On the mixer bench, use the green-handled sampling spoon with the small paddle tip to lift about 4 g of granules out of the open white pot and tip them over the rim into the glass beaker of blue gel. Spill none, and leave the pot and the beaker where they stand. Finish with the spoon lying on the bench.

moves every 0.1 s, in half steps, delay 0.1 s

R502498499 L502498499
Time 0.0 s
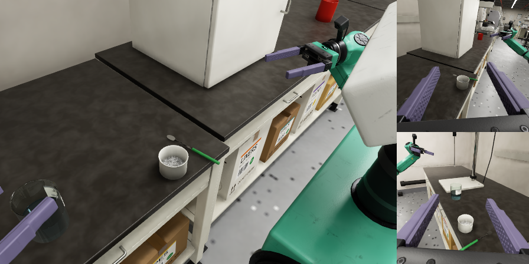C542 R553582403408509463463506593080e628614367 L452576301536507593592480466080e483617226

R502494499 L502494499
R503482497e500484500 L502482499e500484500
R501466496e500468498 L501466496e502468500
R501454496e500456500 L503454497e500456500
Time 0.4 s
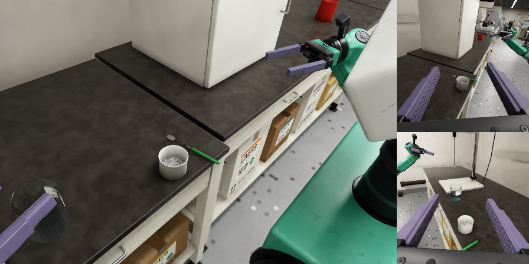C542 R553580403408509463463506593080e628613367 L452573301536507593592480466080e483615226

R502446499e499452504 L503446497e496452499
R502450499e499454504 L502450499e496454499
R502456499e500458502 L500456500e498458500
R500460498e500460500 L500460498e500460500
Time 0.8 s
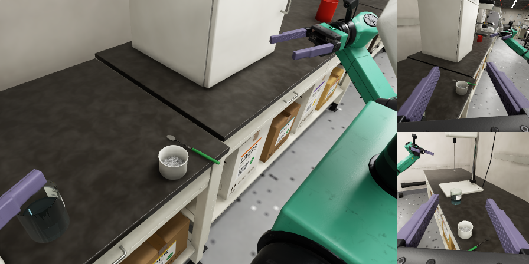C542 R553568403408510463463506593080e628601368 L452561301536507593592480466080e482603226

R500458498e500460500 L502458499e500460500
R502458499e500460500 L503458497e500460500
R503460497e500462498 L503460497e502462500
R503470497e499464494 L502470499e506466501
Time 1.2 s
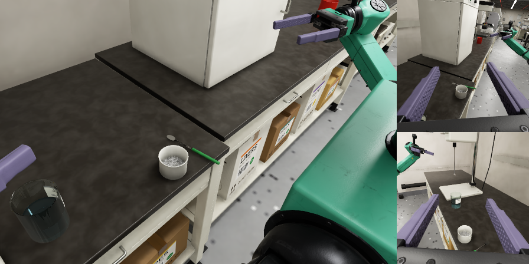C542 R553559403408509463463506593080e628592368 L452553301536507593592480466080e482595226

R502486499e499478494 Le506480501
hold
hold
hold
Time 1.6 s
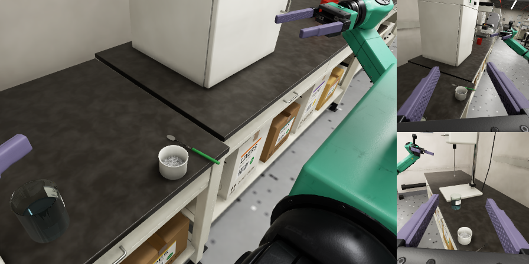C542 R553558403408509463463506593080e628590367 L452551301536507593592480466080e483592226

hold
R499504498500502498500
R495512497499504494496
R491526496499506487500
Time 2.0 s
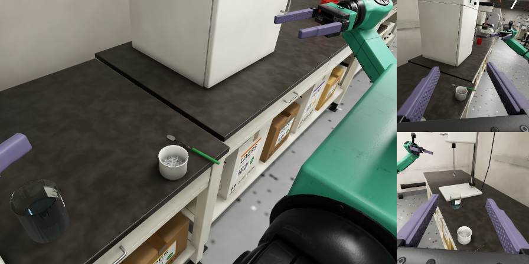C542 R552559403407511464465507593077e628590366 L452551301536507593592480466080e483592226

R485542494498510481494
R479556495498514475500
R475566494497516468494
R473572493498518467500
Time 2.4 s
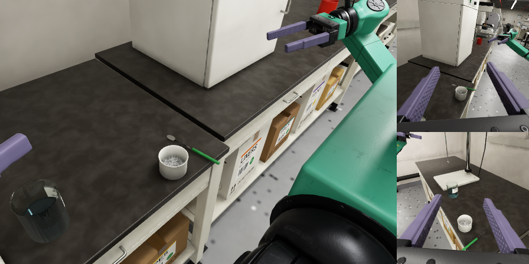C542 R547571402408528472475514596065e631590363 L452551301536507593592480466080e483592226

R473576493498520465495
R473576493498520467500
R473574493498520467493
R471574493498522467500
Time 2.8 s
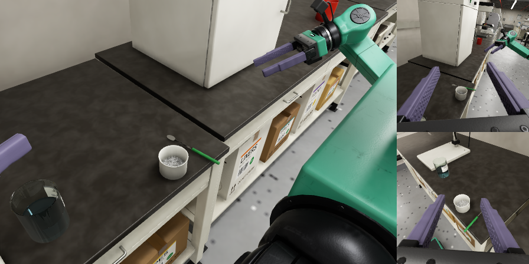C542 R542586401413547483492519598053e633589360 L452551301536507593592480466080e483592226

R471574493499524469494e516474504
R473574493501524469500
R473576493501524469495
R470574495501526469500
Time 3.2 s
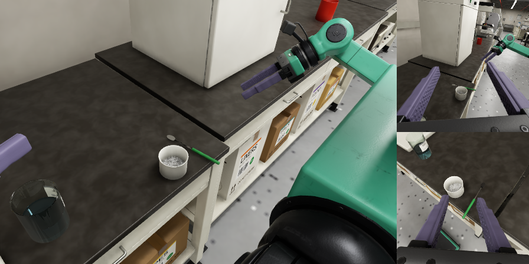C542 R534605400428569499516518597042e636582363 L452551301536507593592480466080e483592226

R470574495501528469496
R471574493501528471500
R471572493502526474496
R474562496503524478500
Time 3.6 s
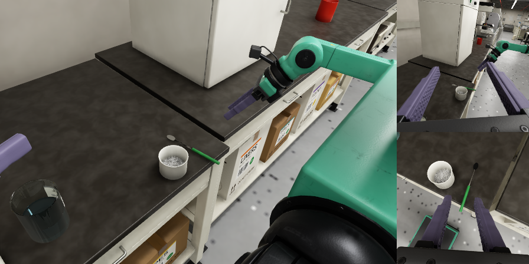C542 R527621399445583512538512592034e630569377 L452551301536507593592480466080e483592226

R484554500505520481500
R487550501504518483500e399374568
R483556504502518484500
R473566502501514486500e362434542
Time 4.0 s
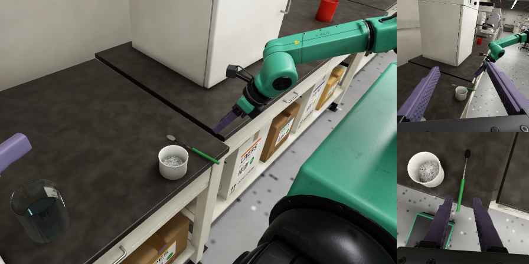C542 R524632399458588521550504586034e617549389 L452551301536507593592480466080e483592226

R472562503502510490497e380464526
R478552507501506496500e406486512
R488534507e443498505
R495520505
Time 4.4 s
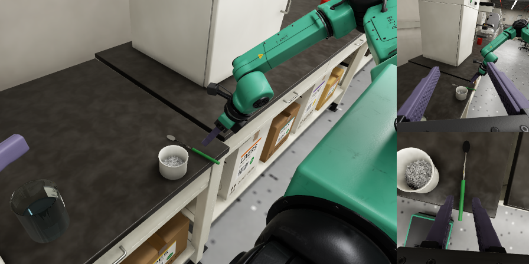C542 R517645400465591524556500583031e589540396 L452551301536507593592479466080e483592226

R501508502500500500500
R502502500
hold
hold
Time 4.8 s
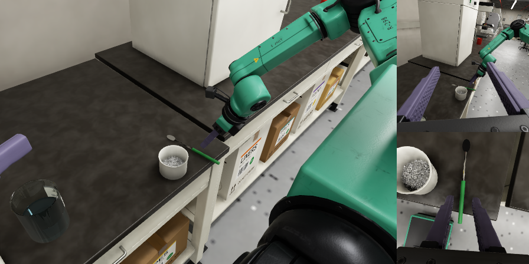C542 R517647400465591524556500583031e588541396 L452551301536507593592480466080e483592226

hold
L502498499
R504496499
R506496499
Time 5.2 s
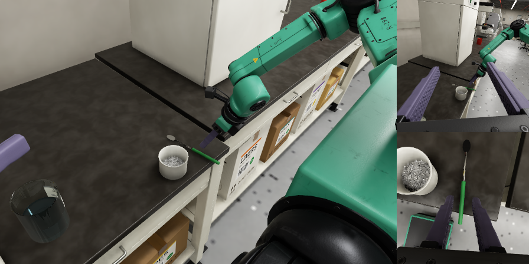C542 R517647400465591524556500583031e588541396 L452551301536507593592480466080e483592226

hold
hold
hold
R500506502
R495518505500500500497
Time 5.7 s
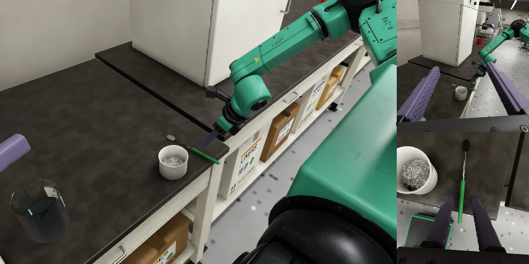C542 R517647401465591524556500583031e588541396 L452551301536507593592480466080e483592226

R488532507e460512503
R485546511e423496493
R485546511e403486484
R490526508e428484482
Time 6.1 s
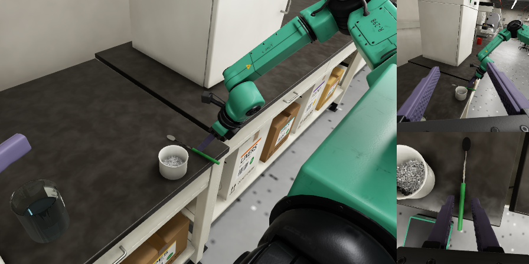C542 R515655403465591524556500583028e573541395 L452551301536507593592480466080e483592226

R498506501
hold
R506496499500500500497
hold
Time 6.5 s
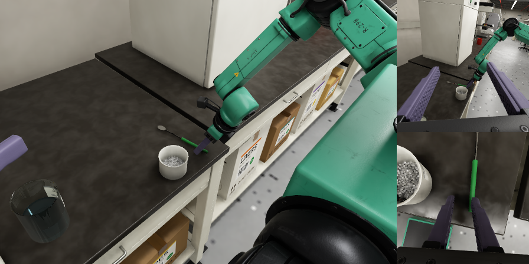C542 R513657403465591524556500583028e570540394 L452551301536507593592479466080e483592226

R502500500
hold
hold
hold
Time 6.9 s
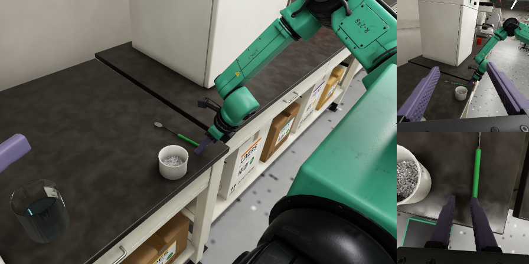C542 R513657403465591524556500583025e569540393 L452551301536507593592480466080e483592226

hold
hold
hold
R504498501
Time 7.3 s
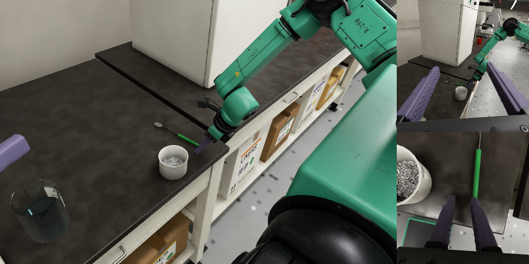C542 R513657403465591524556500583025e570540393 L452551301536507593592480466080e483592226

R510492509502500500500
R518486519504502501500e533500508
R526480527506502501500e551500511
R534476531506504501500e557504510
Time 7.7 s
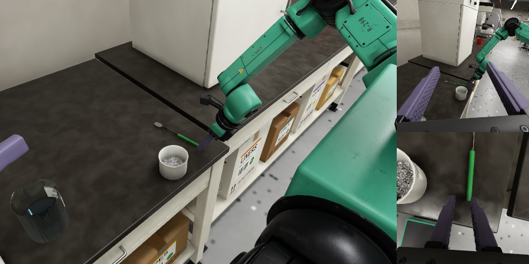C542 R516654407465590526557498582025e576539395 L452551301536507593592479466080e483592226

R539472534506504501500e570502507
R541468533505504503500e582506504
R542468529505502503500e593514498
R540468522505502503500e595522492
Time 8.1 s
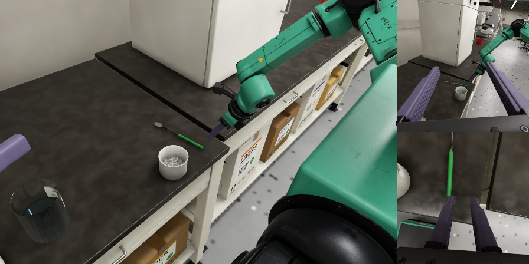C542 R525648414464588531559496581025e594541396 L452551301536507593592480466080e483592226

R538470513505502505500e595530484
R532472506504500507500e592540477
R524474496502498507500e585550472
R515474489502498509500e574554467
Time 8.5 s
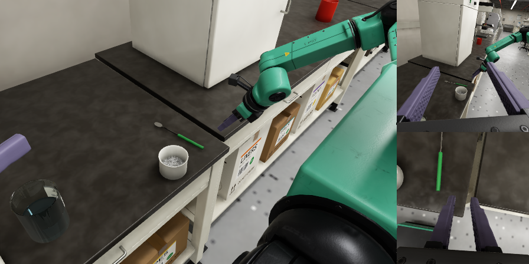C542 R531642416460586533559497581025e614549391 L452551301536507593592480466080e483592226

R506476485501496511500e564558464
R500476484501494511500e552560463
R494476482501494511500e542556463
R492480482500494510500e531552466
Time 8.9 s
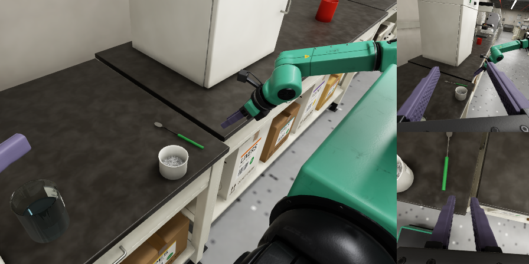C542 R531637412452582532556500583025e627562383 L452551301536507593592480466080e483592226

R490482483500494508500e521544472
R491484485502496507500e514536477
R494488490502498507500e506526483
R497494495e504514491
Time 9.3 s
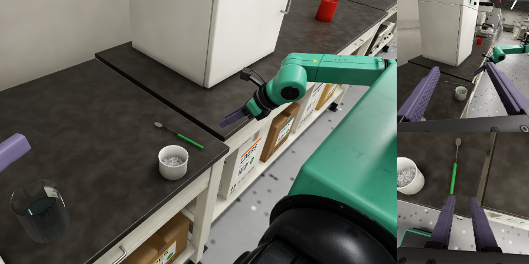C542 R529634409447579531553502585025e630569378 L452551301536507593592480466080e483592226

R500496498
hold
R502500499
hold
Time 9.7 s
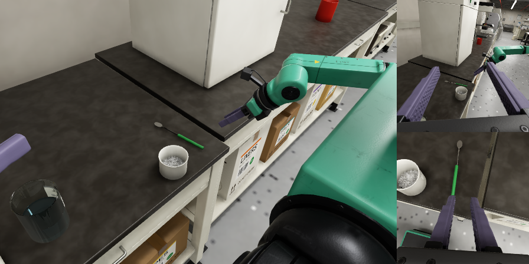C542 R529633409446579531553503585025e630571377 L452551301536507593592480466080e483592226

hold
R504500501
R504504507498502500500e498506501
R505508514496506499500e496512501
R504512517496508499500e492518500
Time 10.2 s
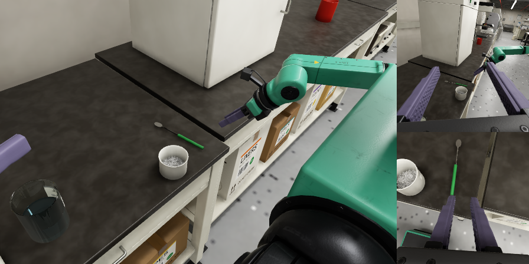C542 R529634410447579531554503584025e630572377 L452551301536507593592480466080e483592226

R503516519497508497500e492522500
R501520521495510497500e485530502
R495522519493510496500e479536503
R488524514493508496500e472536505
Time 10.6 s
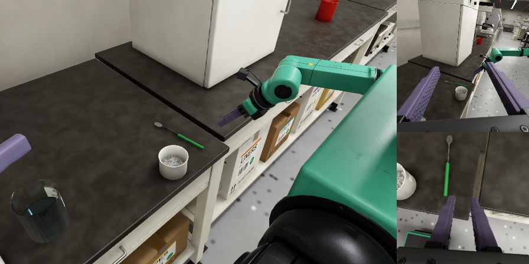C542 R529639415452582531561506579025e626579377 L452551301536507593592480466080e483592226

R479526509493506496500e467532510
R472526505491502496500e459530515
R465522500491500494500e453528517
R458518496494498492500e448524520
